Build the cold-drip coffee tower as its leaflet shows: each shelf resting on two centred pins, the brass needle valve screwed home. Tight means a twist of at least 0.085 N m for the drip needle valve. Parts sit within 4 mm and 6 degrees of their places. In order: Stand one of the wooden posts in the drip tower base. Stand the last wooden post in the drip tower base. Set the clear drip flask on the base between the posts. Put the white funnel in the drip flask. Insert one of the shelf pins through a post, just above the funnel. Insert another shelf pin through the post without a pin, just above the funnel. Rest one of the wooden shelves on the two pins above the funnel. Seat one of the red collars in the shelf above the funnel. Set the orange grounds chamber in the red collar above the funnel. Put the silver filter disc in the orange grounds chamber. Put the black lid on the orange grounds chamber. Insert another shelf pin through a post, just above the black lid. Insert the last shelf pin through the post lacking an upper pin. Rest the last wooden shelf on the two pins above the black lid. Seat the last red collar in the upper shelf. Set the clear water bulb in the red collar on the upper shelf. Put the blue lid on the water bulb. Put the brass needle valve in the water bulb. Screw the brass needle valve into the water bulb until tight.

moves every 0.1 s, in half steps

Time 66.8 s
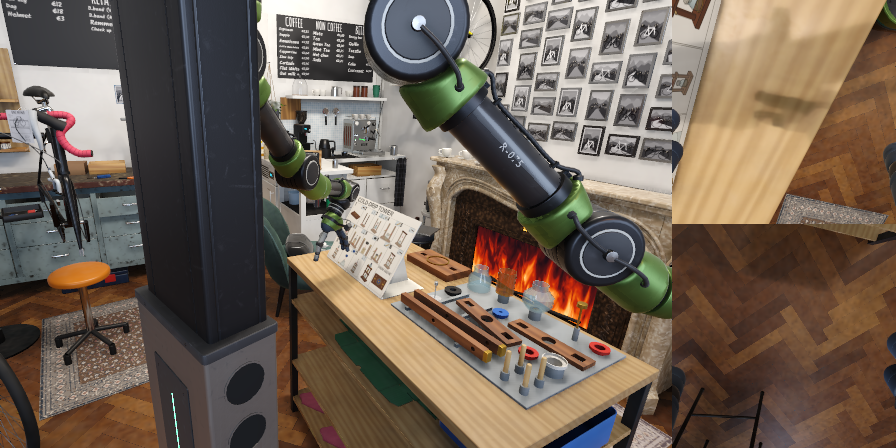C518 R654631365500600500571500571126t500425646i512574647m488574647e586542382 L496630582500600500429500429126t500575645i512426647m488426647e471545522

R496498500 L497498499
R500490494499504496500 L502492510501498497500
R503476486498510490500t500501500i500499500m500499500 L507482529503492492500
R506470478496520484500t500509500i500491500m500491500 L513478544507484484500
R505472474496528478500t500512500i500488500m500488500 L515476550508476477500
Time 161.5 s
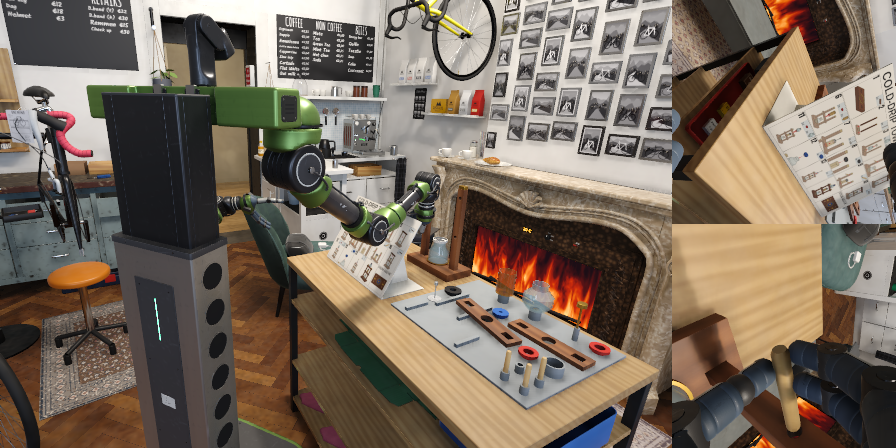C518 R580619629485570570469430564008t500487645i512511647m488512646e525592543 L433616653589540521545416469126t500575645i512426647m488426647e372627563

R516498507
R516498509
R520498512
R524496512501500502500
R527496515
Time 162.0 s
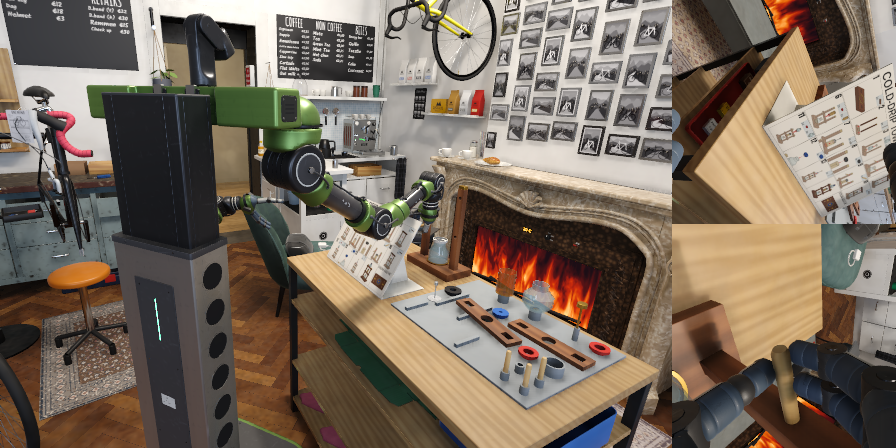C518 R585619632484570570469430564008t500487645i512511647m488512646e528587545 L433616653589540521545416469126t500575645i512426647m488426647e372627563

R529496514
R523498510
R516498507
R508498503
hold
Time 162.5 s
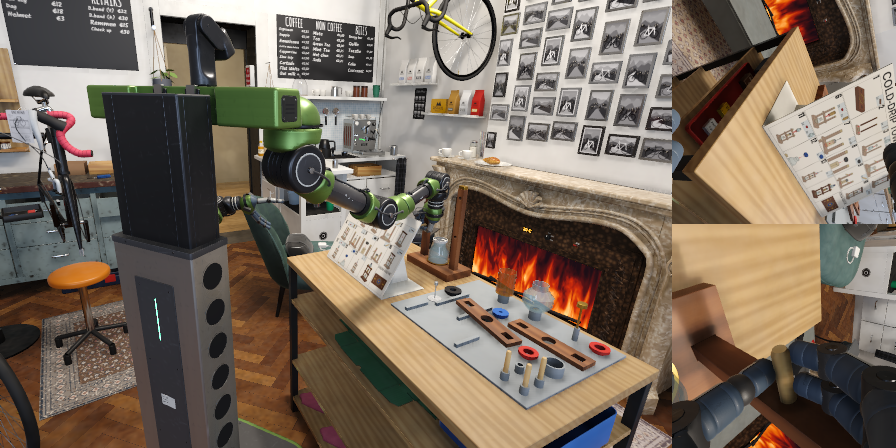C518 R590619635483570570470429564008t500487645i512511647m488512646e532580547 L433616653589540521545416469126t500575645i512426647m488426647e372627563

hold
hold
hold
Rm500497500
Rt500502499i500498499m500499500
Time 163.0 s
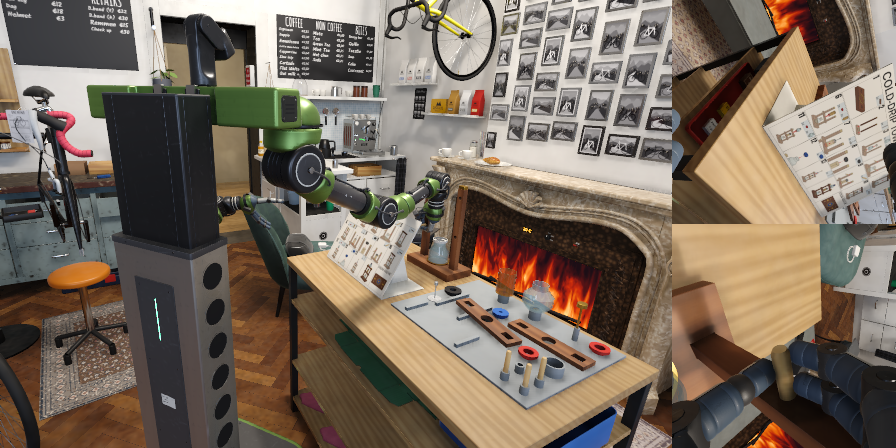C518 R590619635484570570470429564008t500487645i512511647m488512646e532580547 L433616653589540521545416469126t500575645i512426647m488426647e372627563

Rt500499500i500501500m500500499
Rt500498500i500502500m500502500
Rt500497500i500503500m500503500
Rt500496500i500504500m500504500
R496498495t500494500i500508500m500506500
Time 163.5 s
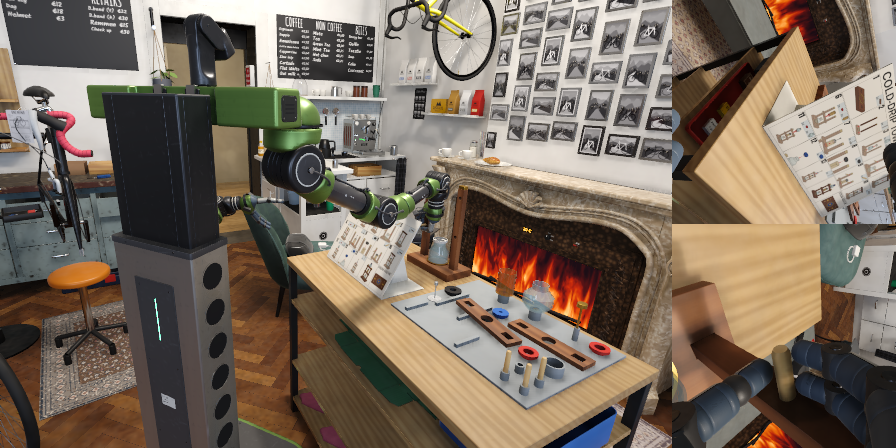C518 R590619635484570570470429564014t500483646i512514647m488515646e532580547 L433616653589540521545416469126t500575645i512426647m488426647e372627563

R483496490
R469496482
R458494480i500502500
R457490485
R465482499
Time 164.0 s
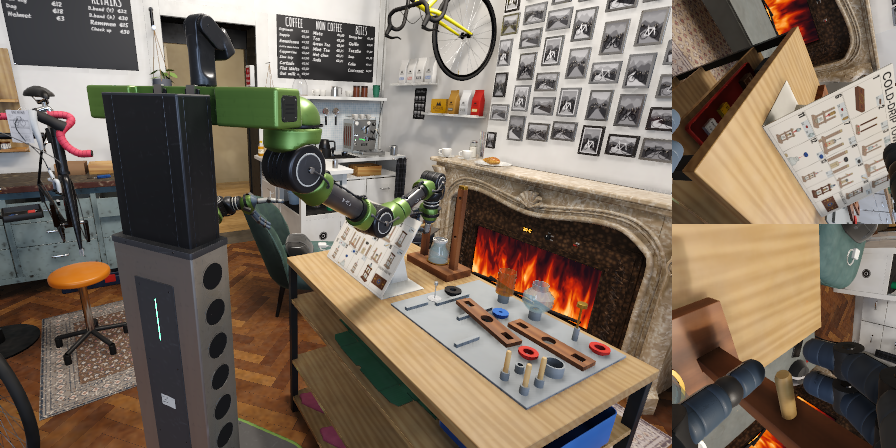C518 R585618632484570570470429564024t500479646i512521647m488520646e528588545 L433616653589540521545416469126t500575645i512426647m488426647e372627563

R477478511
R491482516
R503488512
R507494508
R510498504
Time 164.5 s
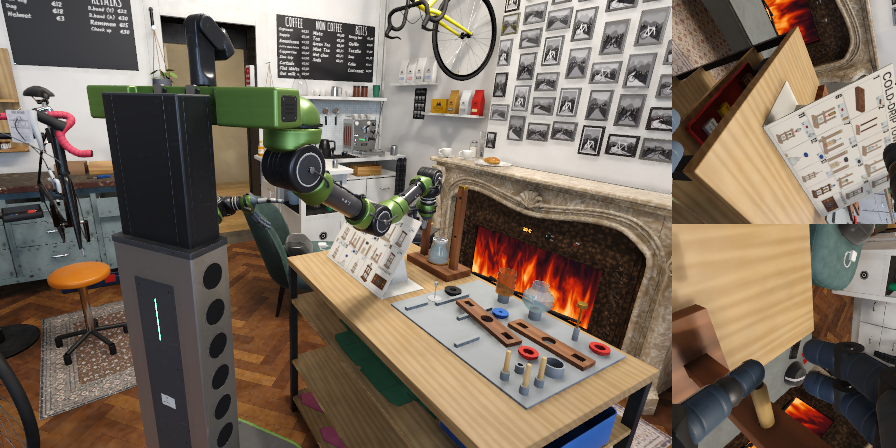C518 R582615635484570570470429564024t500479646i512521647m488520646e528586547 L433616653589540521545416469126t500575645i512426647m488426647e372627563

R510498504
R510498503
R505498502
hold
hold
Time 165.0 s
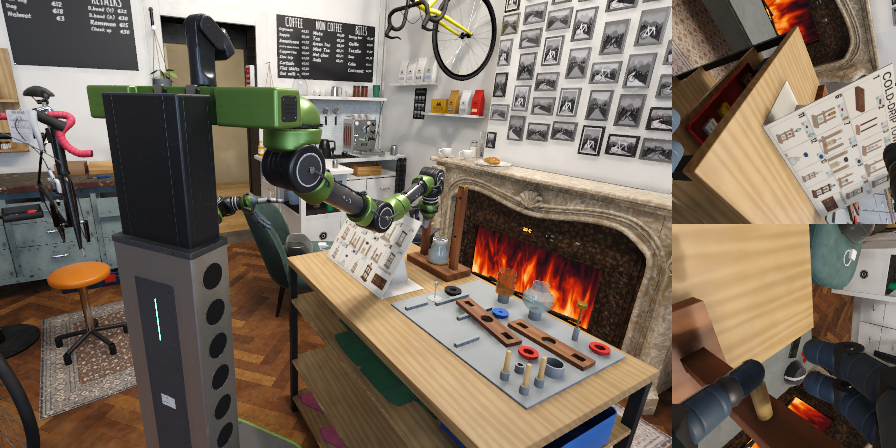C518 R584615636484570570470429564024t500479646i512521647m488520646e529583548 L433616653589540521545416469126t500575645i512426647m488426647e372627563

hold
R480496488
R468496474
R484492448503500503500
R516486427507502508500t500498500i500501500m500502501
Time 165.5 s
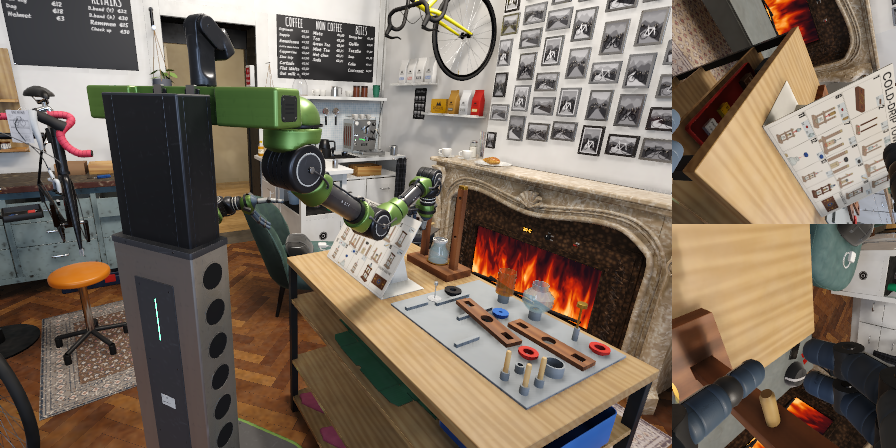C518 R582614631484569570470428563025t500479646i512521647m488520646e527589545 L433616653589540521545416469126t500575645i512426647m488426647e372627563

R546482409517506515500
R559484404527508519500
R558488408533512523500m500501500
R551492417538514526500
R542494427538514526500
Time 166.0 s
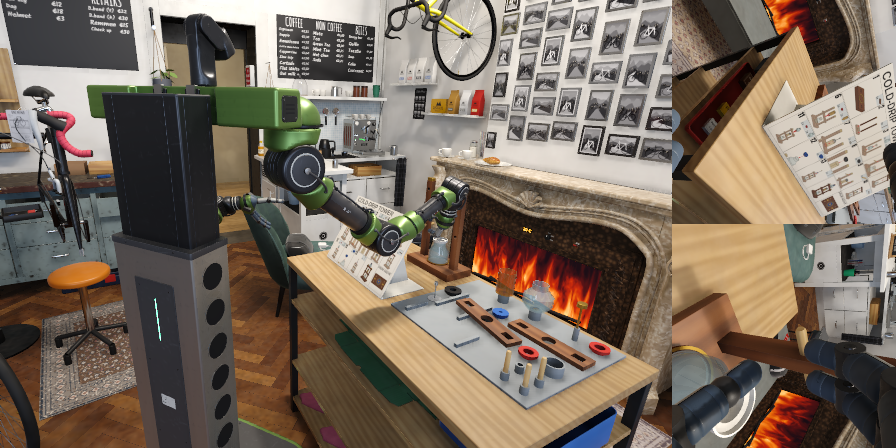C518 R593612612480550585488413548028t500477646i512522647m488522647e533595530 L433616653589540521545416469126t500575645i512426647m488426647e372627563

R536494434540514525500
R533496437539516523500
R531496438539518523500
R531498438540518521500
R529498437540520521500
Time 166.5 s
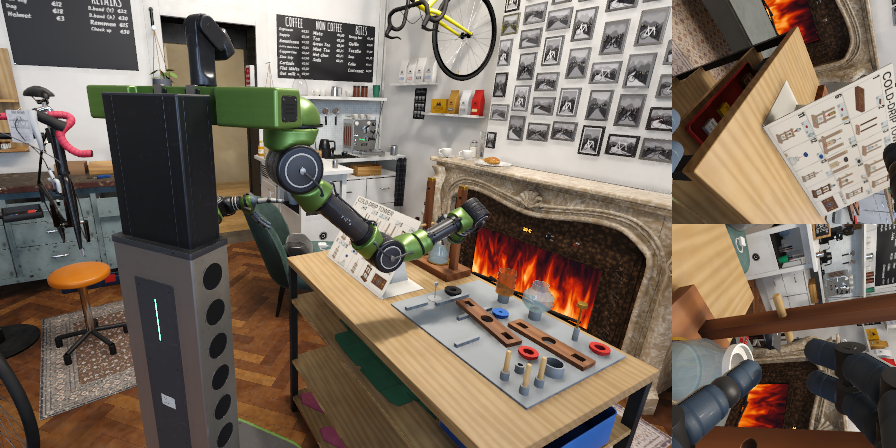C518 R600610600485523596506403524028t500477646i512522647m488522647e534602517 L433616653589540521545416469126t500575645i512426647m488426647e372627563

R528500435540520519500
R528500435540520519500
R529500432539522517500
R529500432539524517500
R527500431538526515500
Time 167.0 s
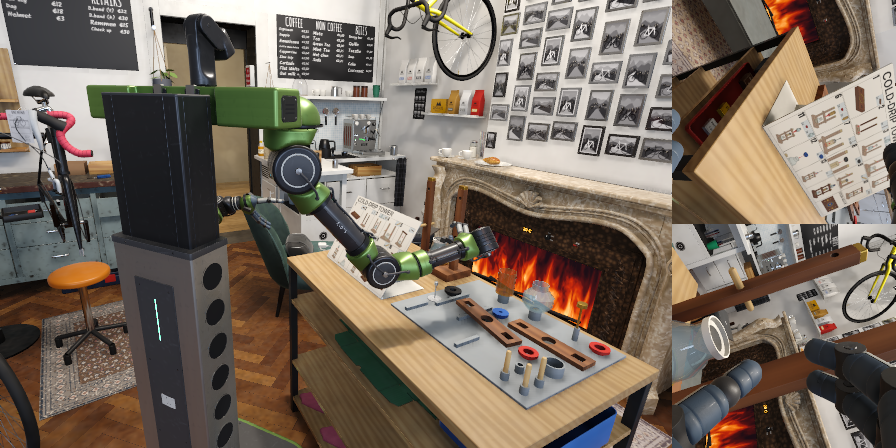C518 R608610585502490599522403489028t500477646i512522647m488522647e529609506 L433616653589540521545416469126t500575645i512426647m488426647e372627563

R526500430538526515500
R525498428538528515500
R524500426538528515500
R524500424536530514500
R522500420536530514500
